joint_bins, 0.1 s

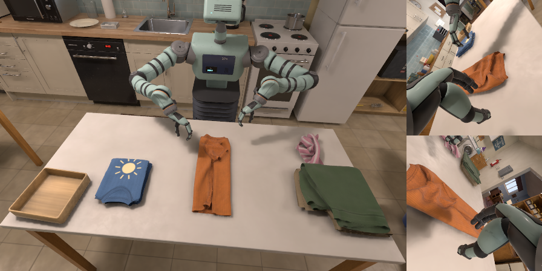R joints 68 55 -43 93 97 -63 -4, 621 -137 941, 28 6 -96, 45 87 19, 45, tips 12 10 105, 17 68 105, 3 68 105. L joints 64 70 -43 121 96 -69 27, 496 153 943, 11 0 -99, -57 82 -6, 45, tips 12 -11 105, 18 -68 105, 4 -68 105. Torso joints 188. Base. Camera 1299 -9 1610, -72 -4 -70, -8 100 2

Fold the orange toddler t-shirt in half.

128 130 125 138 118 126 154 145 128 128 128 128 128 128 128 128 128 130 124 124 131 117 124 148 144 128 128 128 128 128 128 128 128 128 128 128 128 128
